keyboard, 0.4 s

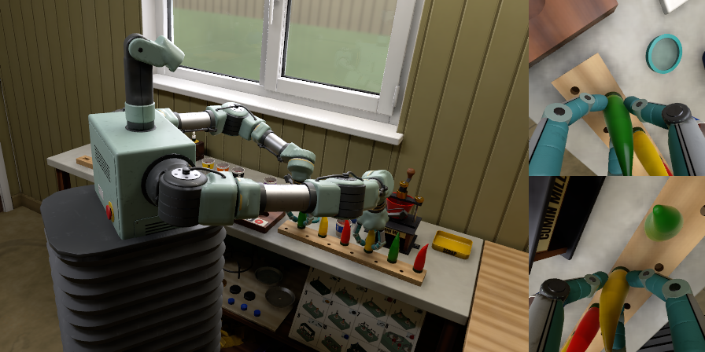R 392 750 1174, 13 97 22, -49 26 -83, 23, tips 0 -20 146, 18 10 146, -16 10 146. L 185 750 1297, 13 97 22, 50 -26 83, 24, tips 0 18 146, 18 -10 147, -18 -11 146. Base. Camera 809, 3 42 91, 100 -7 0

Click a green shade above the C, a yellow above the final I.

R> a37 r78 s6 i1 e9 l1 x16 thumb 0 2 -1 index -3 -1 -2 middle 3 -2 -2 L> a2 r67 w32 i2 e8 l2 x16 thumb 0 -7 -4 index -8 5 -8 middle 8 5 -7
